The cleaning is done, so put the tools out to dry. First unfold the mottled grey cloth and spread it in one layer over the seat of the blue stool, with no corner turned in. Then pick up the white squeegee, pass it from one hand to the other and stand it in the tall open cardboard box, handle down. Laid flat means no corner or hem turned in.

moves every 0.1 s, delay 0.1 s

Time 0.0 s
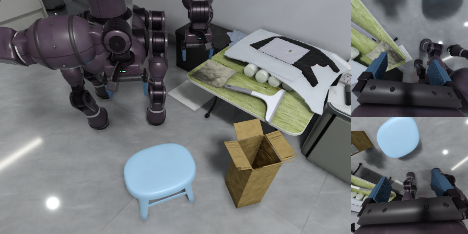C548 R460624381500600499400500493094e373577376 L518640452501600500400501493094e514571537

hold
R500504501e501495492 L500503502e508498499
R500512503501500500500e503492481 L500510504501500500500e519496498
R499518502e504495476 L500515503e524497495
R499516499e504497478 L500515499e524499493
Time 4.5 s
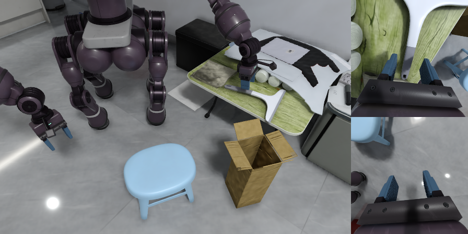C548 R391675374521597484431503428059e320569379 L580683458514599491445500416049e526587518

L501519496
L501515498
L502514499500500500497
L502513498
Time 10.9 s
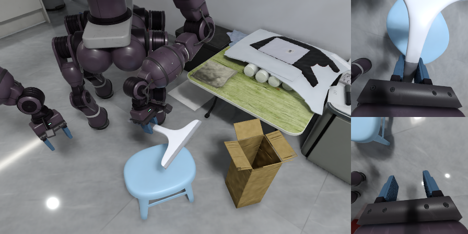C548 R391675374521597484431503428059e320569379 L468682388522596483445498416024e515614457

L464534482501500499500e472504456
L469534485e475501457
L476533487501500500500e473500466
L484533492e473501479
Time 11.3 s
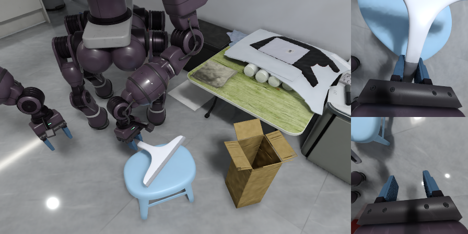C548 R391675374521597484431503428059e320569379 L455697381524596484445500416024e503615440

L490530496e478500484
L496526499e485500488
L499519499e489500492
L500509501
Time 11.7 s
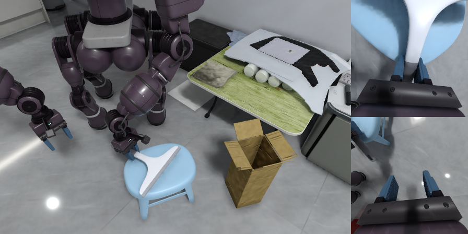C548 R391675374521597484431503428059e320569379 L452709379523596485445500416024e495615434

L501502500
hold
L500500500
L500501500
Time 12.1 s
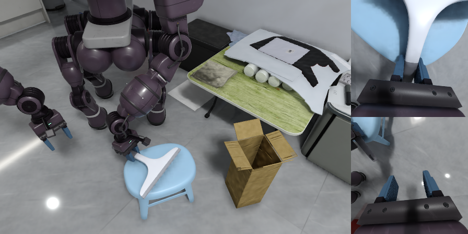C548 R391675374521597484431503428059e320569379 L452709379523596484445500416024e495615434

L501507500500500499500
L501512499
L500512499
L500500500
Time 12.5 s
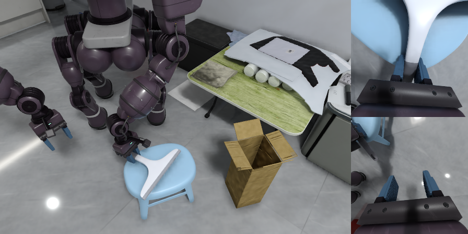C548 R391675374521597484431503428059e320569379 L452711379523596485445500416024e493615434

hold
hold
hold
hold
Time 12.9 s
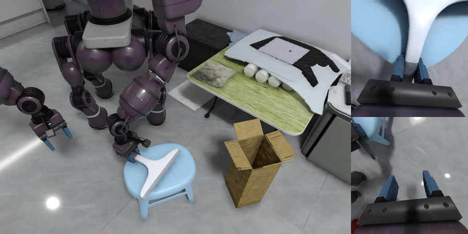C548 R391675374521597484431503428059e320569379 L452712379524596485445500416024e492615433

hold
L500501500501500502500
L500503500502500503500
L501504500502500503500
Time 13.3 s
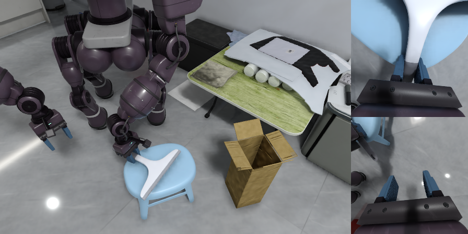C548 R391675374521597484431503428059e320569379 L452712379521597486445500416024e493615433

L501505500502500503500
hold
hold
L500502500
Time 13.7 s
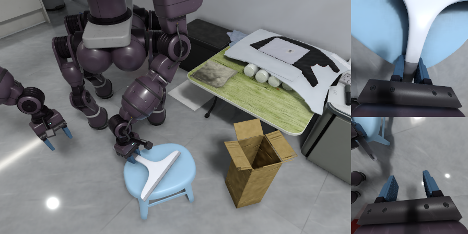C548 R391675374521597484431503428059e320569379 L452712379518598488445500417024e494615433

L501500500500500500522
L501499500
hold
L499500500500500499500
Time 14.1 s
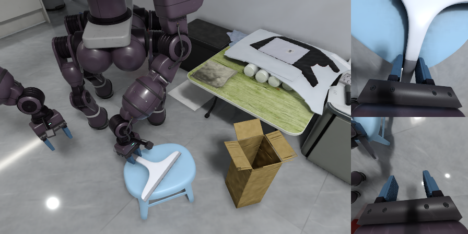C548 R391675374521597484431503428059e320569379 L452712379518598488445500417045e495615434

L499500500
hold
L500498500
L500490500
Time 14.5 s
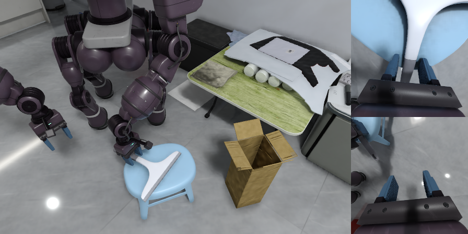C548 R391675374521597484431503428059e320569379 L452712379518598488445500417046e494615433

L500479501500500500503
L502465501
L507457504e531498511
L520458509501500501500e540495514
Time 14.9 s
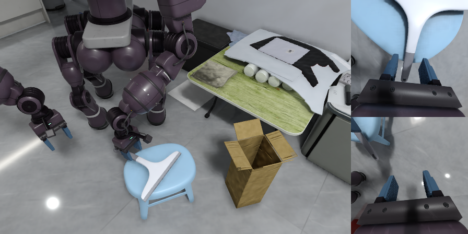C548 R391675374521597484431503428059e320569379 L453698380518598488445500417049e504615437

L533466516502500502497e546492519
L542474519502500502500e549489523
L547480521502501502495e548486524
L549482522502501502500e548482524
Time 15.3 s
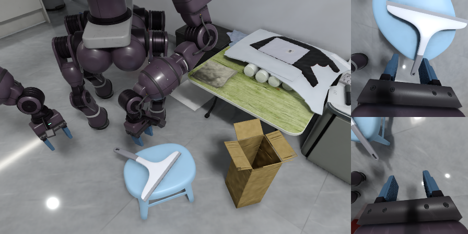C548 R391675374521597484431503428059e320569379 L470685387515598490444500417044e524610447

R502500500 L549482522502501502500e546478523
R508504504500499500500 L548483523502501502500e545475524
R517509509499497500500 L547484525502500503496e543472524
R529516515498495499500 L545486529502500503500e541469525
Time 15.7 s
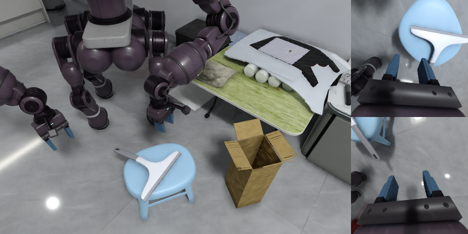C548 R394676375521596484432503427059e321570379 L488679396512599492443500418040e539603454

R538520518498493499500 L544487532502501502500
R542522521498493499500 L541488536502501502500
R544523521498493499500 L538490539502501502495
R545524519498494499500 L535492542502501502500
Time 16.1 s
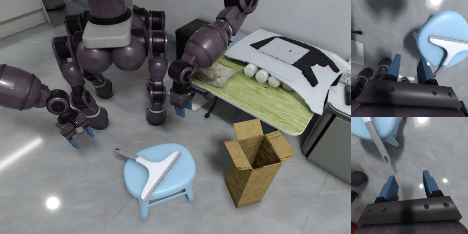C548 R413686384524596483440501420059e337585381 L508672412508600495442500419035e559585469

R545525516498495499500 L533493544502500502497e525461524
R543525512499497499500 L530494546501500502500e522461522
R540524508499498500500 L529495547501501502500
R530519505 L528496548502501502500
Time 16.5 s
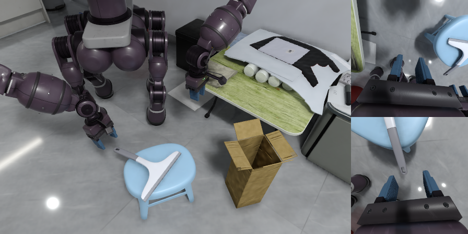C548 R431698389526595483445500417059e356596387 L522670432505600497441500419032e568568479

R519512502 L528496548502500502500
R509506500 L528497548501500502500
L527499549501501502497e508468515
L523502550e504475515
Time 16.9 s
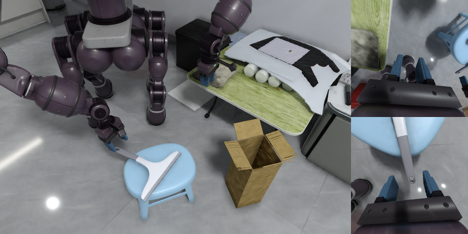C548 R437701390526595483445500417059e362598389 L534669453501600499440500420032e573553487

R500500500 L518505551501500501500e498483522
L514510552501500501500e493491527
L510514552501500501488
L505517549
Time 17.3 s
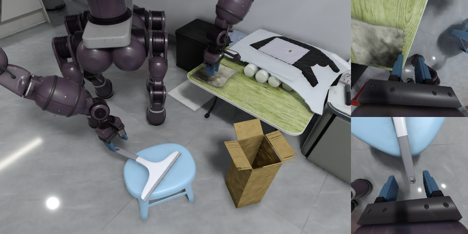C548 R437701390526595483445500417059e362598389 L540673475500600500440500420020e570548498

L502518545
L500515534
L500510522
L500504511
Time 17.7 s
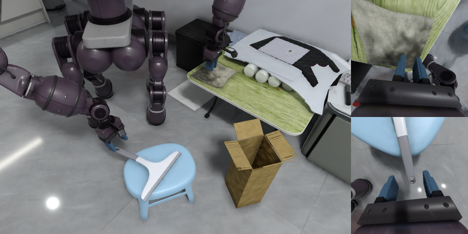C548 R437701390526595483445500417059e362598389 L541679490500600500440500420020e564551508

hold
hold
hold
hold
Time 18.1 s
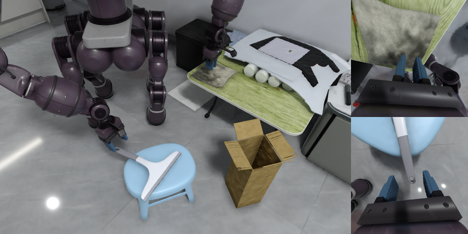C548 R437701390526595483445500417059e362598389 L541680491500600500440500420020e564551509

hold
L500501499
hold
L500500499
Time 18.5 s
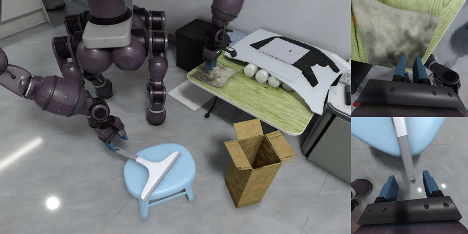C548 R437701390526595483445500417059e362598389 L541680491500600500440500420020e564551509

hold
hold
R502507498500500500497 L499510498
R505515496500500500490 L498520497e496520493
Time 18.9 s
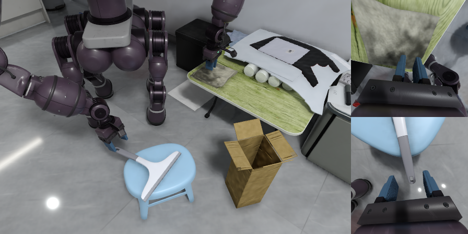C548 R437702389526595483445500417059e363598389 L541681490500600500440500420020e563553508

R507522496 L498525496500501500500
R507523495500500500488 L498523496
R506520496 L498518497
R504515497 L499514499
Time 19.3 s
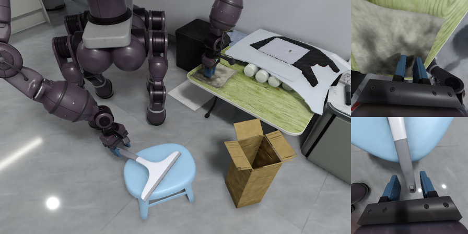C548 R440711387526595483445500417047e371602394 L540691489500600500439500421020e561562506

R503511498 L500511500
R503510498 L500510500
R503510498 L500506500
R503508498
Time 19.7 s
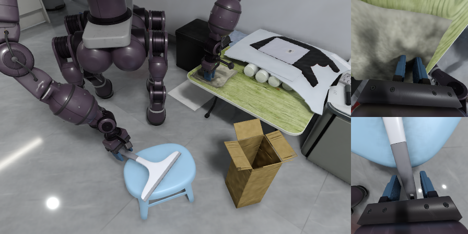C548 R441716387526595483445500417047e376603397 L540695489500600500439500420020e559565505

R501505499
hold
hold
hold
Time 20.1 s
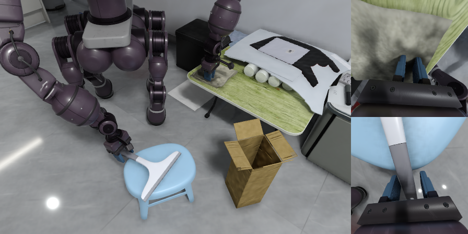C548 R441717386526595483445500417047e378604398 L540695489500600500439500420020e559565505

R500500499500500499460 L500502500500500500492
R500500499500500499460 L499502501500500500490
R500500500500500500460 L499502501500500500490
L498502501500500500492
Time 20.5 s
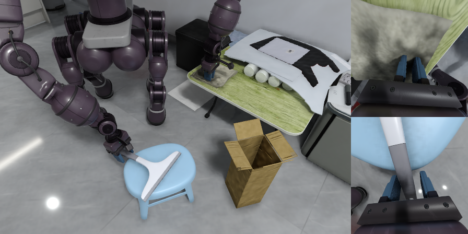C548 R441717386526595483445500417036e377604398 L540695489500600500439500420011e559565505

R500500500500500500464 L498502501500500500495
hold
L499501501
L498501502
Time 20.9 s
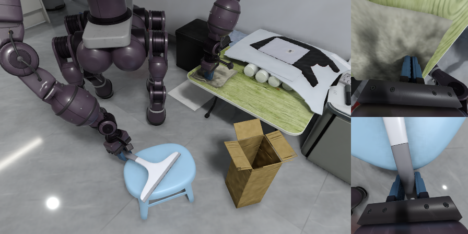C548 R441717386526595483445500417026e377604398 L539695489500600500439500420002e559565506

L498501502500500500495
L499499501
L500493500
L500486500
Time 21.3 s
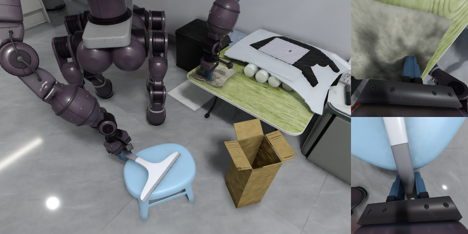C548 R441717386526595483445500417026e377604398 L539694489500600500439500420000e558565506

L500478500
L500474500
L500483500
hold
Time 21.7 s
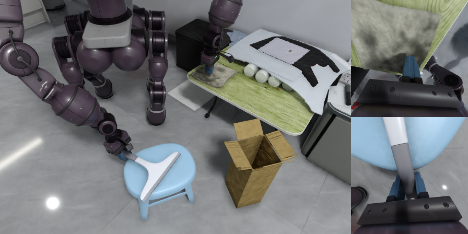C548 R441717386526595483445500417026e377604398 L539685489501600500439501421000e561558508

hold
L500504500500500500520
L500508500
L501510499
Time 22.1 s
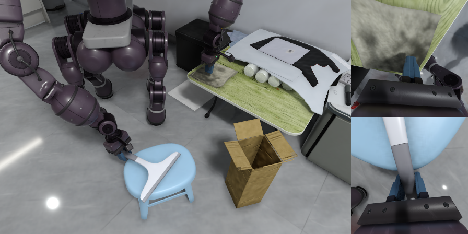C548 R441717386526595483445500417026e377604398 L539686489500600500439500421003e561558508

L501510500
L501510500
L500510500
L500510499
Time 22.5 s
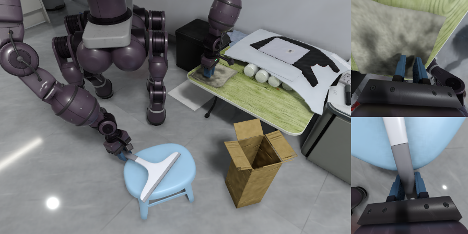C548 R441717386526595483445500417026e377604398 L539691489500600500439501420020e560562507

L500510499
L500510500
L500509501
L500505500
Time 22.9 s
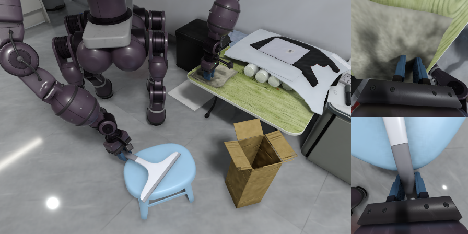C548 R441717386526595483445500417026e377604398 L539695489500600500439500420020e558565507

hold
hold
L501502500500500500492
L501502500500500500490
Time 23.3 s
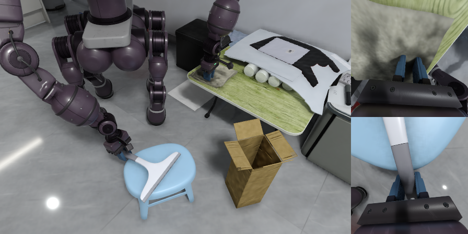C548 R441717386526595483445500417026e377604398 L539695489500600500439500420020e558565507

L501502499500500500490
L502502499
L502502499500500500492
L502502499500500500494
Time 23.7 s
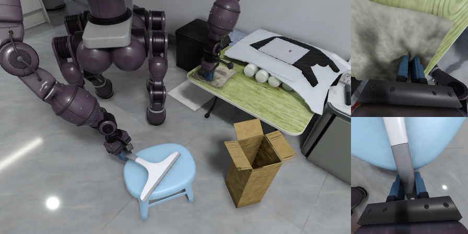C548 R441717386526595483445500417026e377604398 L539695489500600500439500420008e558565506

L502503498
L502503498
L503502498
hold
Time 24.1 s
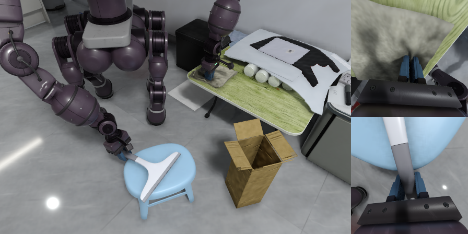C548 R441717386526595483445500417026e377604398 L540695489500600500439500420007e559565506

L502502498
L501501498
L501497499
L501492499
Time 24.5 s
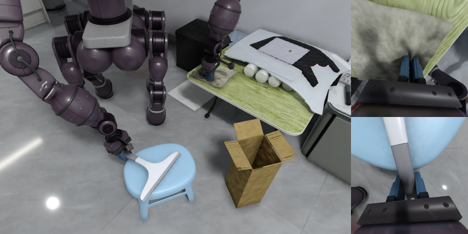C548 R441717386526595483445500417026e377604398 L540694488500600500439500420007e559565506

L501488500
L500485500
L500480500
L500476499e509479502
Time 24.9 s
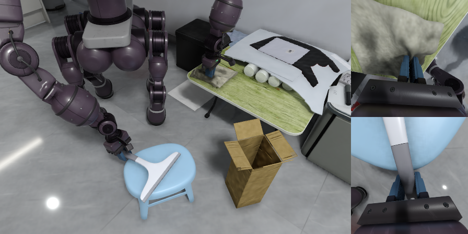C548 R441717386526595483445500417026e377604398 L540687488500600500439500420007e561559507

L500479500e509480500
L500484500
L500492500
hold
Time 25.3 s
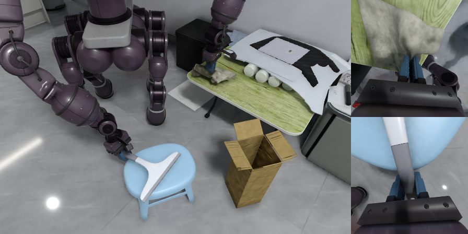C548 R441717386526595483445500417026e377604398 L540680488500600500439500420007e564553507

L500500500
hold
hold
hold
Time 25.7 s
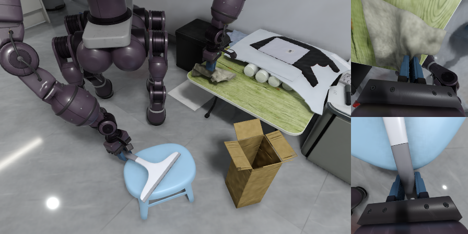C548 R441717386526595483445500417026e377604398 L540680488500600500439500420007e564553507

hold
hold
L500500501
hold
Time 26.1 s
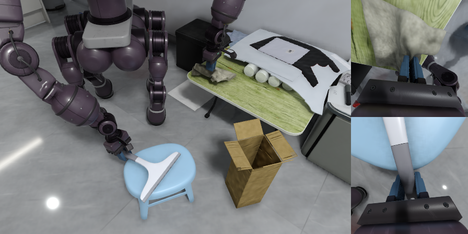C548 R441717386526595483445500417026e377604398 L540680488500600500439500421007e564552508

hold
hold
L499507499
L499515498
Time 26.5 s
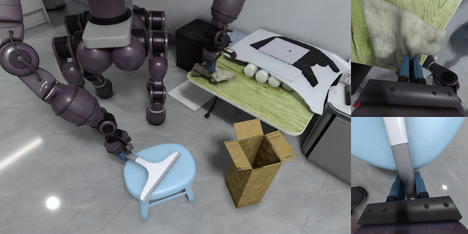C548 R441717386526595483445500417026e377604398 L540681489500600500439500421007e564554508

L500520499
L500520501
L501517503
L502515503
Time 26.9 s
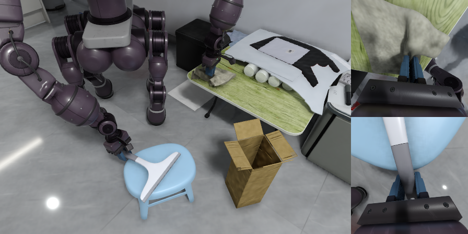C548 R441717386526595483445500417026e377604398 L540690489500600500439500421007e561561507

L504512504
L503510504500500500505
L502506503
L501503502500500500514
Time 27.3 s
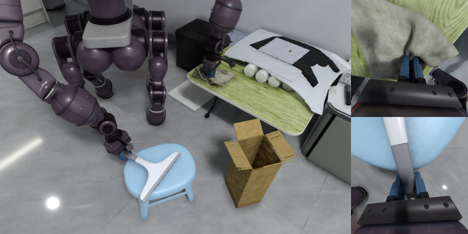C548 R441717386526595483445500417026e377604398 L541693490500600500439500421010e559563507

L500502500
L500500500500500500509
L500500500
L500498500
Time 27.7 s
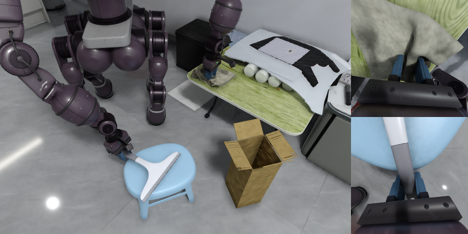C548 R441717386526595483445500417026e377604398 L542693490500600500439500421030e559563507

L500492500
L500486501
L500483500
L500485499e507487499
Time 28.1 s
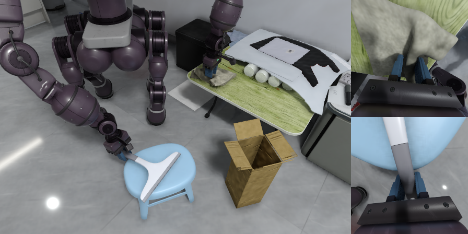C548 R441717386526595483445500417026e377604398 L541689490500600500439500421030e560560508

L500491500
hold
hold
hold
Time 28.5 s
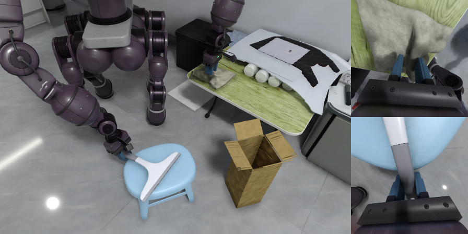C548 R441717386526595483445500417026e377604398 L542686490500600500439500421030e562557508

hold
hold
hold
hold
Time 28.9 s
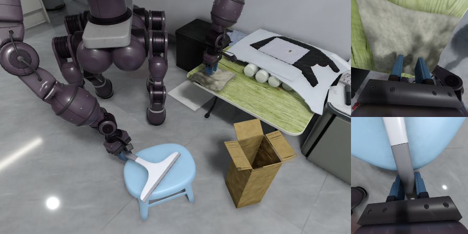C548 R441717386526595483445500417026e377604398 L542686490500600500439500421030e562557508

L497501494500500500489
L493503489
L490504486
L490504485
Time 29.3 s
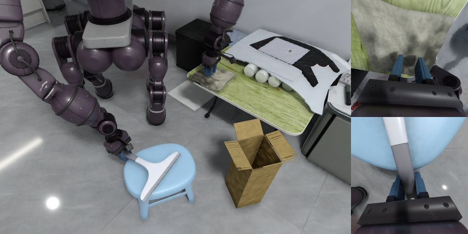C548 R441717386526595483445500417026e377604398 L539687486500600500439500421022e562559506

L492506487
L494508491
L496509495
L498509498
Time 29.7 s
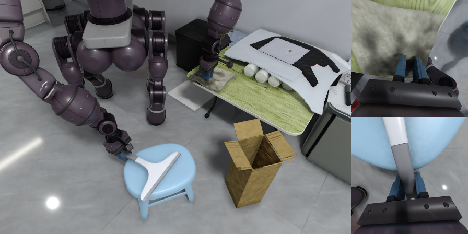C548 R441717386526595483445500417026e377604398 L536690482500600500439500421019e561563504

L500510499
L500509500
L500509500
L500508500
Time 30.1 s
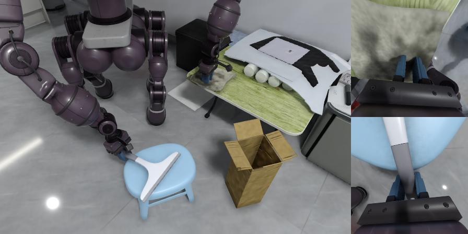C548 R441717386526595483445500417026e377604398 L536694482500600500439500421019e559567504

L500505500
L500502500
hold
hold
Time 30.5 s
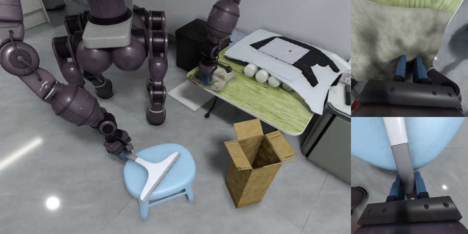C548 R441717386526595483445500417026e377604398 L536695482500600500439500421019e559567503

L501502500500500500492
L501502500500500500491
L501502499500500500491
L502502499
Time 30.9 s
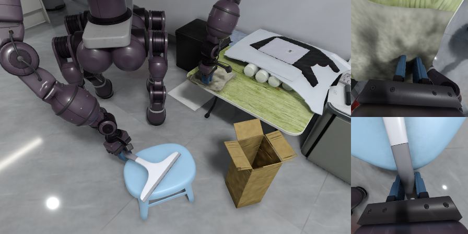C548 R441717386526595483445500417026e377604398 L536695482500600500439500420019e559567503

hold
L502502499500500500494
L502502498500500500494
hold
